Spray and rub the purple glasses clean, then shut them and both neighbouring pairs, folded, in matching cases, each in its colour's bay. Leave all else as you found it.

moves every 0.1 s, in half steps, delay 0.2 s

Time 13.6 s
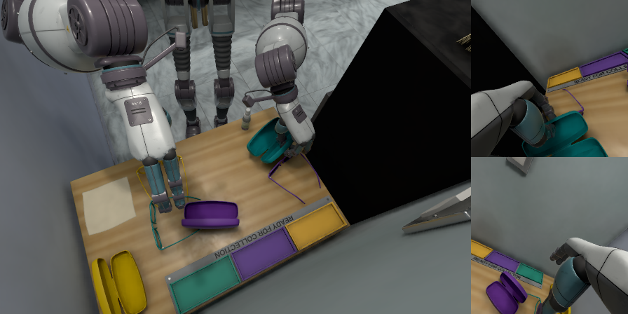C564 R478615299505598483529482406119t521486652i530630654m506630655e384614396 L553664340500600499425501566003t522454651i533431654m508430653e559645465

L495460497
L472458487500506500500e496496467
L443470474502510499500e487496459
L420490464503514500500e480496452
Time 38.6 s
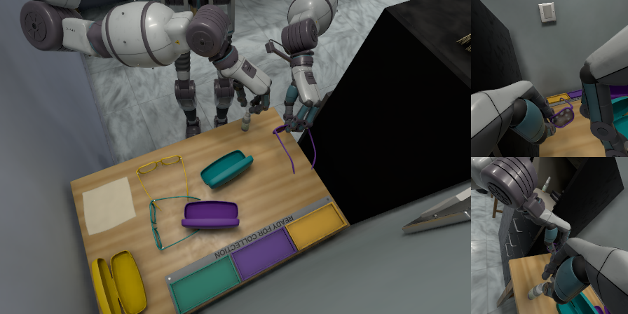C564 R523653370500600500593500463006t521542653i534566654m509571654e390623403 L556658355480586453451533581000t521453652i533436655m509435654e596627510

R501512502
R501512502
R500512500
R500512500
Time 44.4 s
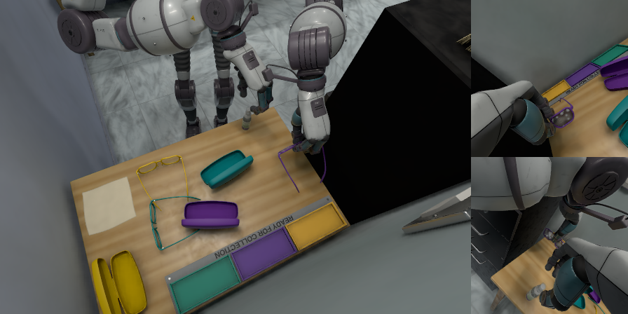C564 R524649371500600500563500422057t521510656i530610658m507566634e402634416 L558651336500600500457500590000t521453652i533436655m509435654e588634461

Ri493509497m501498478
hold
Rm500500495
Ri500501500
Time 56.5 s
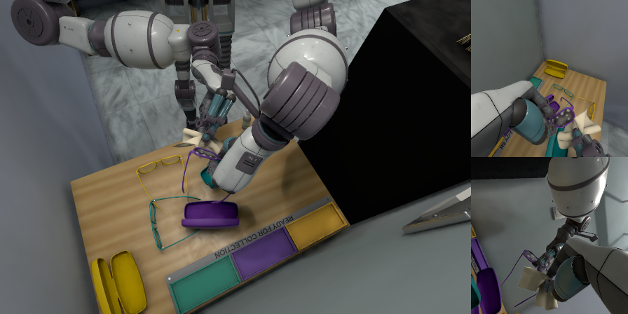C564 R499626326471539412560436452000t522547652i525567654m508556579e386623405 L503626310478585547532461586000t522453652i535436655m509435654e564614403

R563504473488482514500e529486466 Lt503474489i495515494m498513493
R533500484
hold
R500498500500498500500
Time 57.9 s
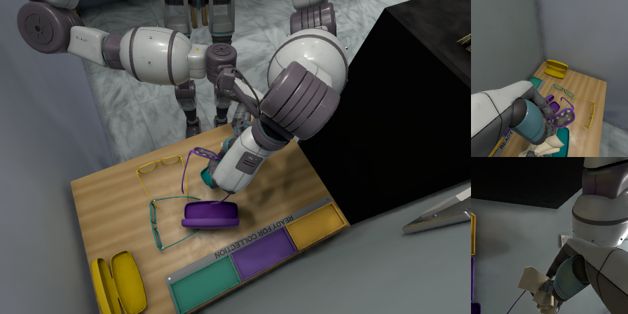C564 R516626319481524405575441470000t522547652i525567654m508556579e393620398 L503626309478585547532461586000t521453652i535437655m509435654e564614403

R501522482497502503500
R493526482
R493520482
R496504480
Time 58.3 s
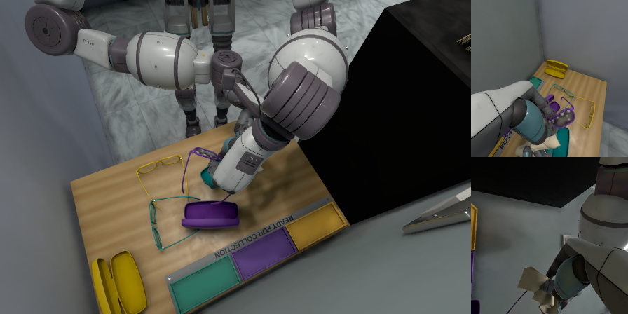C564 R517630315477520405576443470000t522547652i525567654m508556579e396621397 L504626309478585547532461586000t521453652i535437655m509435654e564614403

R500490477e502488486
R499498493t500507498i501493498e499492493
R497512513t500504499i500497499e497502505
R497512513t500503499m500500501
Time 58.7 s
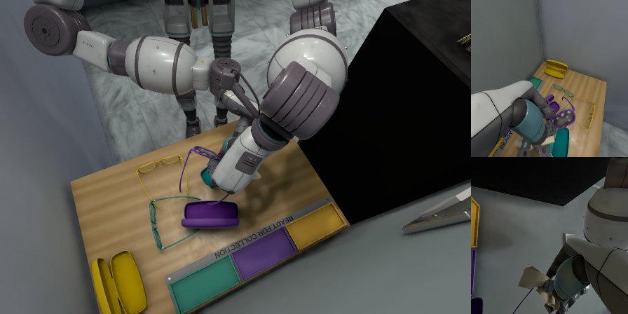C564 R517629312477519405576442470000t522547652i525567654m508556579e396619396 L503626309478585547532461586000t521453652i535437655m509434654e564614403

R500496497i501497499m500499502
R501492492
Rm500500502
Ri500497499
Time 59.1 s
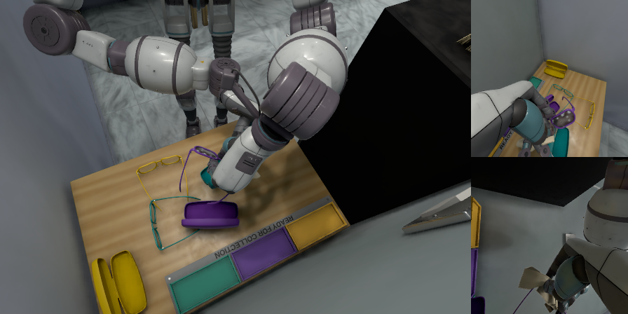C564 R517630313477520405576442470000t521547652i525567654m508555580e396620396 L503626309477585547532461586000t521453652i535437655m509434654e564614403

hold
R499498498
hold
hold
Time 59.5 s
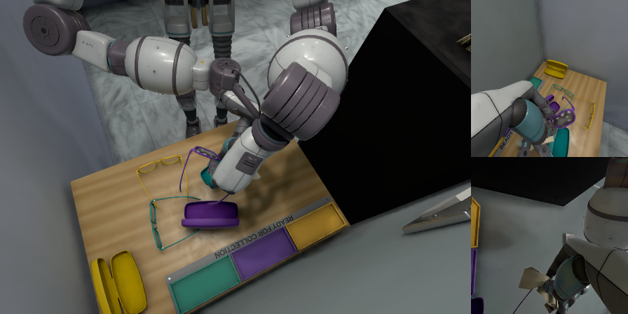C564 R517630313477520405576442470000t521547652i525567654m508556581e396620396 L503626309477585547532461586000t521453652i535437655m509434654e564614403

R499500498
hold
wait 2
R499496493
R500494490498500501500
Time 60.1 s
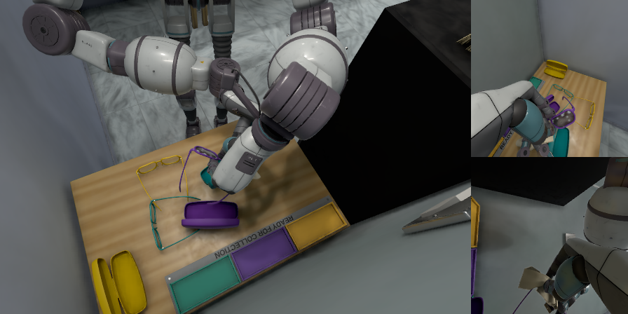C564 R516630313477520405576442470000t521548652i525568654m508556581e396620396 L503626309477585547532461586000t521453652i535437655m509434654e564614403

R498504501
R498516514
R498506504t501504499i501495498m500500499
R501488489t501503500i501496499
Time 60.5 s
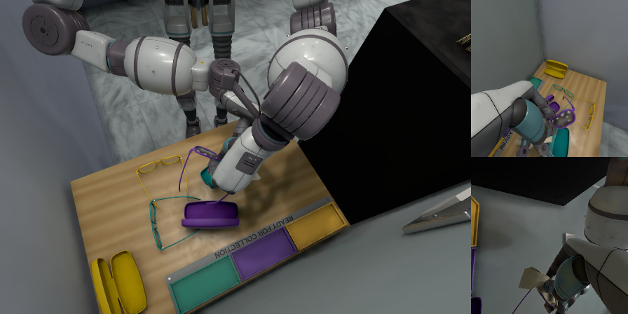C564 R516631313477519405576443470000t521548652i525568654m508556581e396620397 L503626309477585547532461586000t521453652i535438655m509434654e564614403

R501494494t501504499m500500498
R498512510t501503500
R489500506m501500500
R484476493i500496499m500500501e484486490
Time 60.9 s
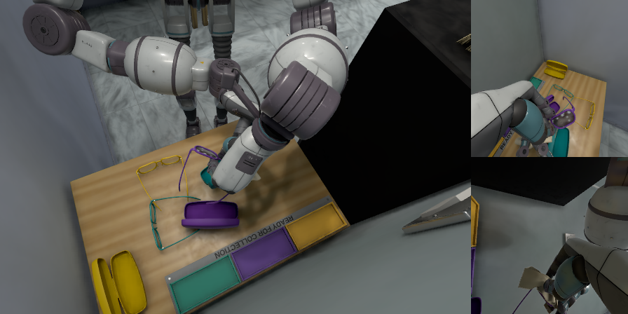C564 R516631313477519405576443470000t521548652i525568655m509556580e396620397 L503626309477585547532461586000t521453652i535438654m509434654e564614403

R482482499t501504499i501494498e479488494
R483502514t501505499i501493498e481498505
R488502507t501506498i501491497m500500499
R496486488t501508498i501490497
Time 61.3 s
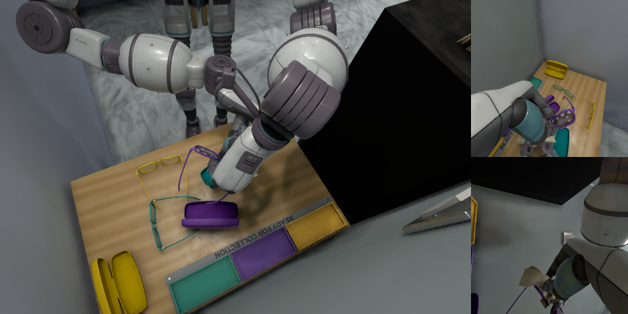C564 R513629314477520405576443470000t521549653i525568655m509556580e392619397 L503627309477585547532460586000t521453652i535438655m509434654e563615403

R501496494t501509497i501489496
R499512508i502488496m500500499
R500506503t502510497
R500490487
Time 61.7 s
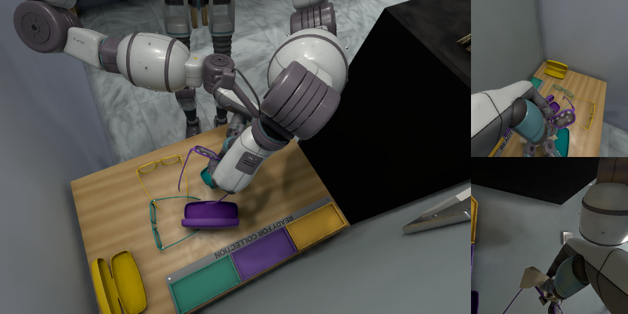C564 R512629314477519405576443470000t521549653i525568655m509556579e392619397 L503626309477585547532461586000t521453652i535437655m509434654e563615403

R499496496
R498512510
R500506503
R501490489
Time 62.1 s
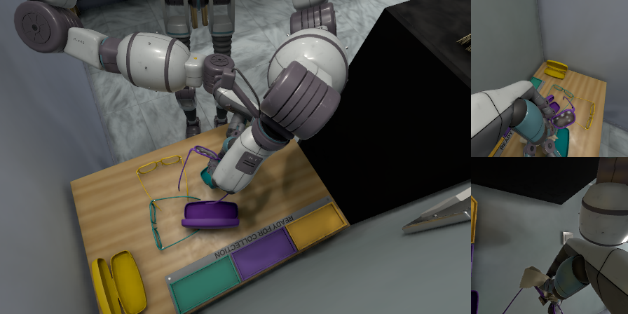C564 R512629315477519405576443470000t521549653i525568655m509556579e392619398 L503626309477585547532461586000t521453652i535438655m509434654e563615403

R501496494
R499512508e498500501
R500506503
R501486489
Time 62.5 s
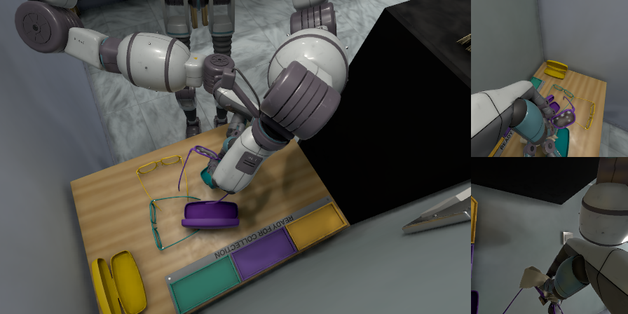C564 R512629315477519405576443470000t521549653i525568655m509556579e392619397 L503626309477585547532461586000t521453652i535437655m509434654e563615403

R514486502
R521494526502500496500t502508497i502490496
R507496551505504481500t501507498i501491497
R482492558507508464500e497530541
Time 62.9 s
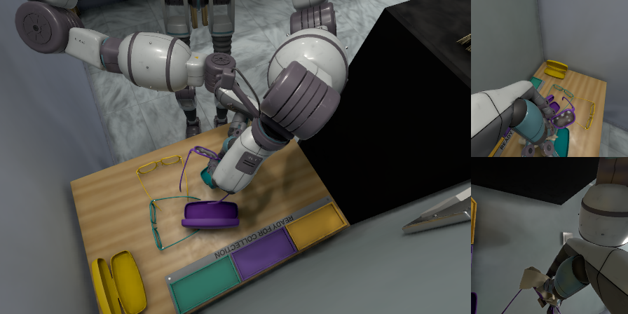C564 R515627317477521405575441469000t521548653i525568655m509556579e394620397 L504626309478585547532460586000t521453652i535437655m509434654e564614403

R467492558511510453500t501508498i501490497e489532550
R458488550511512450500t502510497i502489496e486530553
R451482529511512447500i502488496e485524545
R451474506511512447500e485516535
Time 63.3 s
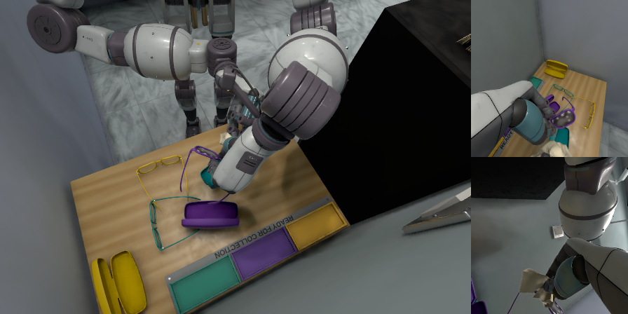C564 R508625329480536409548423459000t521548653i525568655m509556579e392626407 L503626310478585547532461586000t521453652i535437655m509434654e564614403

R450466486513512449500e487510526
R451460475511512453500t501511497e488506517
R456466474509510460500e492502509
R469478481506508472500i502488496
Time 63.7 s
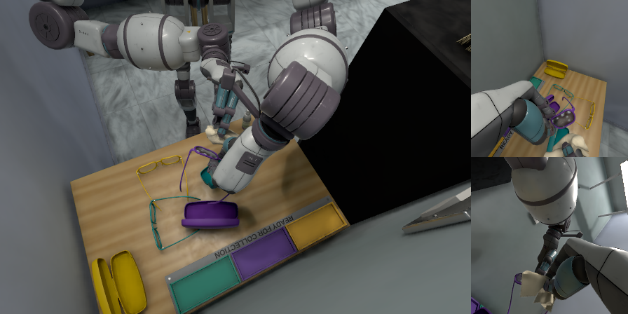C564 R499619326488548413518415450000t521548653i525568655m509556579e388628413 L504626309477585547532461586000t521453652i535437655m509434654e564614403

R484486490502504486500t502511496i502487496
hold
R500500500500502500500
hold
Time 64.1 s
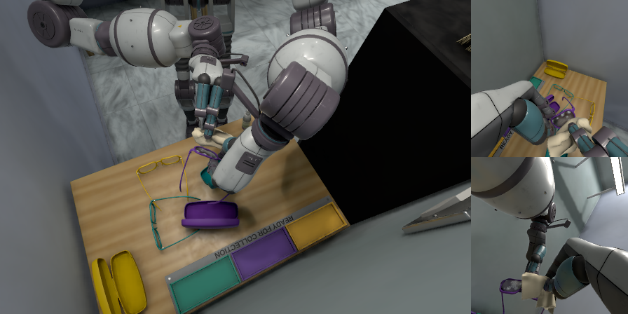C564 R495616324492552415505415447000t521548653i525567655m509556579e387629414 L503626309478585547532461586000t521453652i535437655m509434654e564614403

hold
hold
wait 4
R499504493501504504500
R499510486501508507500
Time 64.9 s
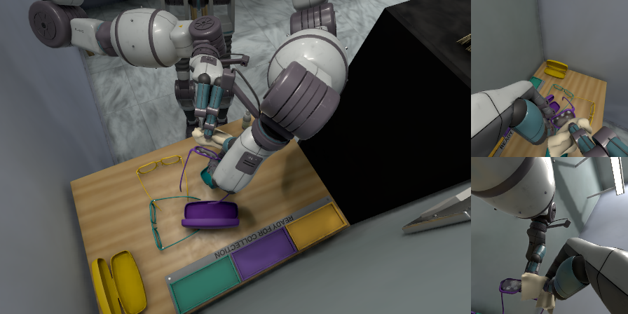C564 R495616324491552415505415447000t521547653i525567655m509556579e388629414 L503626309478585547532461586000t521453652i535437655m509434654e564615403

R495518478501508504500
R490522472
R492508471500500500500
R496492475
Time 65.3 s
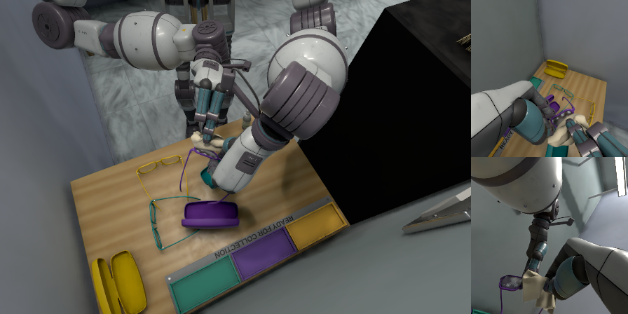C564 R494619320486552416505416447000t521547653i525567655m509556579e390629413 L504626309478585547532461586000t521453652i535437655m509434654e564615403

R499498496
R500512513e494500505
R500510510
R499496496
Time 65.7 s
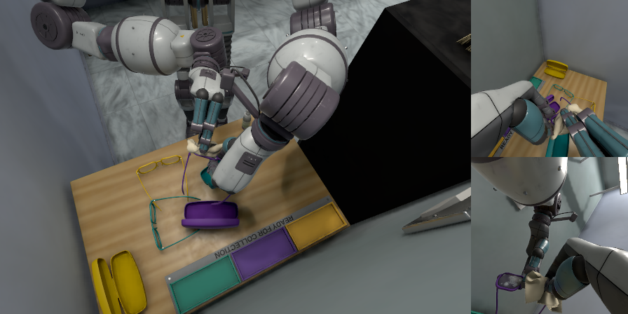C564 R493620318486552416505416446000t521547653i525567655m509556579e389629413 L503626309478585547532460586000t521453652i535437655m509435654e564615403

R499494493
hold
hold
hold
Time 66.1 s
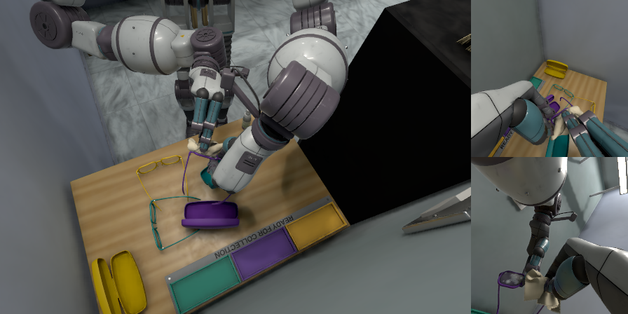C564 R493619317486552416505416447000t521547653i525567655m509556579e389628412 L503626309478585547531461586000t521453652i535437655m509435654e564614403

hold
hold
R499498493
R500496490497500500500
R498504501
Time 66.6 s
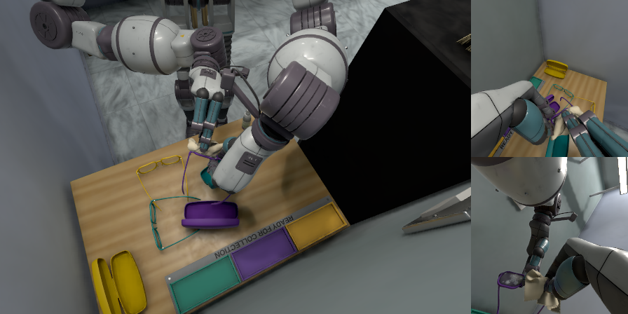C564 R493619317486552416505415447000t521547653i525567655m509556579e389628412 L503626309478585547531461586000t521453652i535437655m509435654e564614403

R498514514
R498504504
R501490489
R501496494
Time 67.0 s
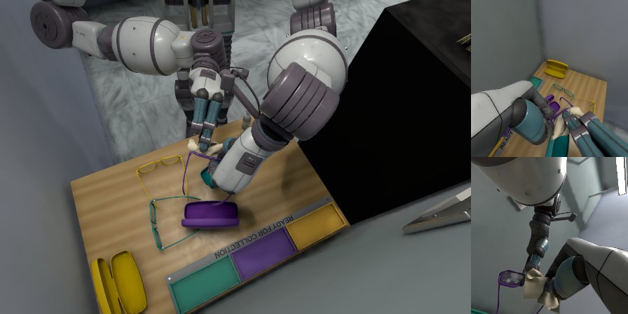C564 R493619317486551415505415448000t521547653i525567655m509556579e389629413 L503626310478585547531461586000t521453652i535437655m509435654e564615403

R502514509
R510508500e506500495
R519494482
R521500488
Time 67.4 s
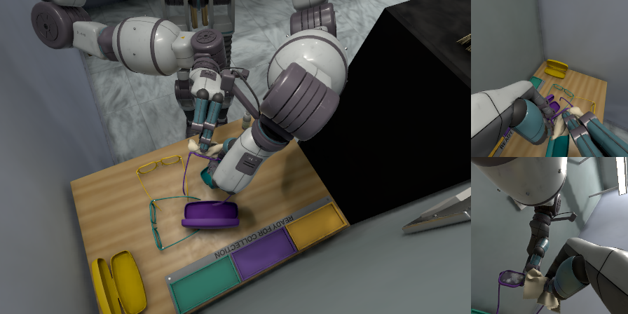C564 R494620318486551415505415448000t521547653i525567655m509556579e390629413 L503626309478585547531460586000t521453652i535437655m509435654e564615403

R518518503
R513508500
R506490488
R499498496t502513496
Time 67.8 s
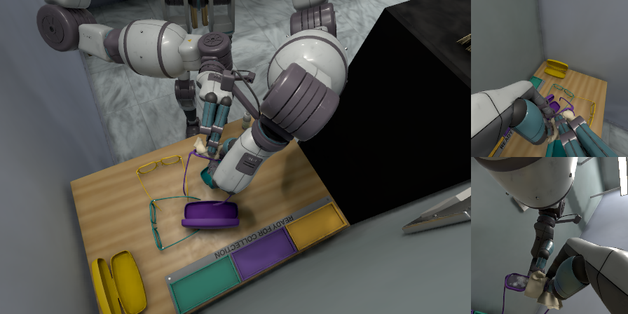C564 R498620316486551415505415448000t521547653i525567655m509556579e394630411 L504626309478585547531461586000t521453652i535436655m509435654e564615403

R498514510
R498506501
R498490488
R499496496e497494493
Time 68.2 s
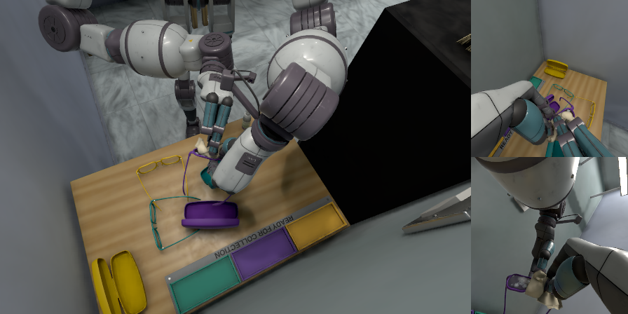C564 R498620316486551415505415448000t521548653i525567655m509556579e394630412 L503626309478585547531461586000t522453652i535436655m509435654e564615403

R500514510
R498506501
R498490488
R499496496
